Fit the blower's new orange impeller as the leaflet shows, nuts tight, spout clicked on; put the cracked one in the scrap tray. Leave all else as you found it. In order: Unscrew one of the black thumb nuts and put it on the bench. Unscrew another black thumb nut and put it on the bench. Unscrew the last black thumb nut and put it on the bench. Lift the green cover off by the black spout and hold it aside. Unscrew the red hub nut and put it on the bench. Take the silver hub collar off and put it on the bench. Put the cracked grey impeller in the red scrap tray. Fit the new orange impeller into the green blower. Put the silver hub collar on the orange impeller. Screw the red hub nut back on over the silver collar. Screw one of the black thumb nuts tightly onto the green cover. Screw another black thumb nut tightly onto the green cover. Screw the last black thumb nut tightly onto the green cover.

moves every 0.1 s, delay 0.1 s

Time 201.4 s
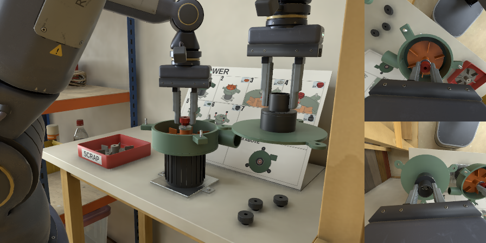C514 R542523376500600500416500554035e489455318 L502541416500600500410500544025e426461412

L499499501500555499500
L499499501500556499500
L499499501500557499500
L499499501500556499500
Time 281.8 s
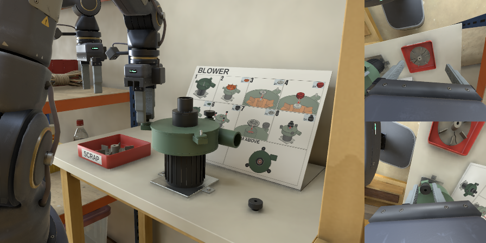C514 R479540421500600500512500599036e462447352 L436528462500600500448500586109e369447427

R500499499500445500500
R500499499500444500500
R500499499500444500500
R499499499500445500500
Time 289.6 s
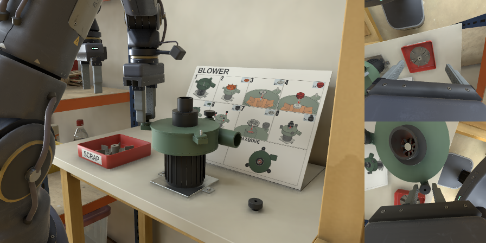C514 R479540421500600500480500402036e480452348 L436528462500600500448500586109e369447427

R499499500500445500500
R499499499500444500500
R500500499500445500500
R500500499500445500500
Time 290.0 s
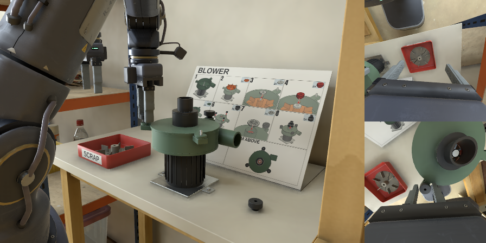C514 R479540421500600500561500421036e485455348 L436528462500600500448500586109e369447427

R500499499500449500464
R500499499501468500500
R499500499501490500500
R499499499500499500500
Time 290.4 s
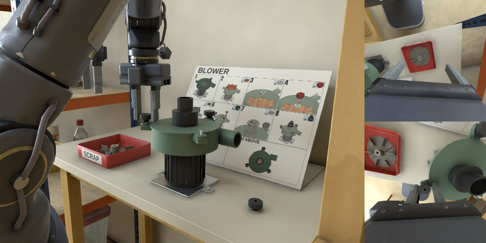C514 R479540421500600500591500459036e488456347 L436528462500600500448500586109e369447427

hold
R500499499500500500500
hold
hold
R500499499500524500500
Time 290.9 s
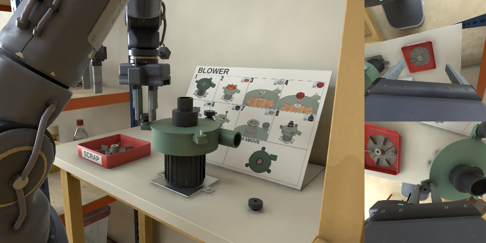C514 R479540421500600500591500459025e488456347 L436528462500600500448500586109e369447427

R500499499500547500500
R500499499500555500500
R500499499500556500500
R500499499500555500500
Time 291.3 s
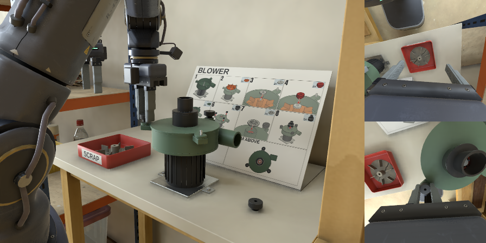C514 R478540421500600500546500411025e484454348 L436528462500600500448500586109e369447427

R500499499500555500500
R501499499500555500500
R501499498500556500500
R500499498500556500500
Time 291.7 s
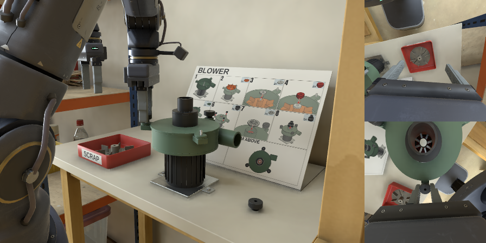C514 R478540421500600500465500406025e479452348 L436528462500600500448500586109e369447427

R500499498500557500500
R500499498500555500500
R500499498500556500500
R500499498500554500500
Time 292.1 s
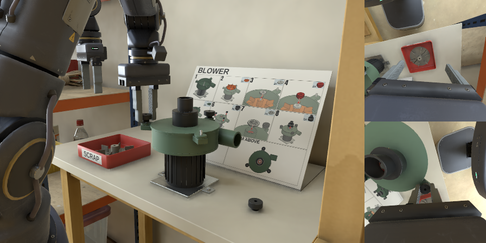C514 R479540421500600500406500465025e474450349 L436528463500600500448500586109e369447427

R500499498500556500500
R500499498500556500500e485496503
R500499498500556500500
R500499498500556500500
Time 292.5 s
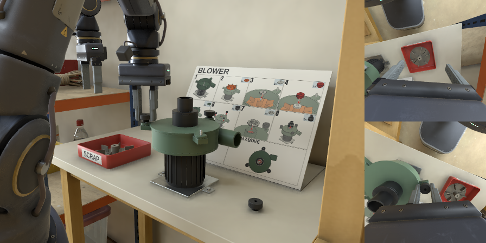C514 R479540421500600500412500547025e468448351 L436528463500600500448500586109e369447427

R499499498500556500500
R499499498500555500500
R499499498500555500500
R499499498500555500500
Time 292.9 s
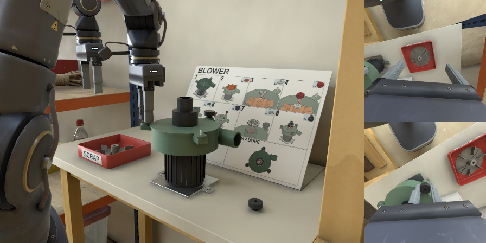C514 R479540421500600500476500597025e463447352 L436528462500600500448500586109e369447427

R499499498500556500500
R499499498500555500500
R499499499500555500500
R499499499500555500500
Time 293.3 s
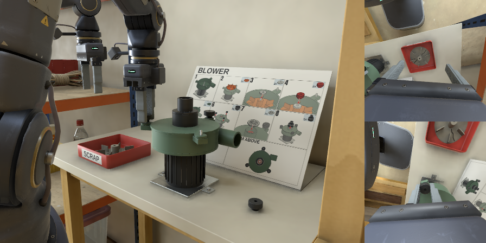C514 R479540421500600500557500582025e456447354 L436528462500600500448500586109e369447427

R499499499500552500511
R500499499500532500500
hold
hold
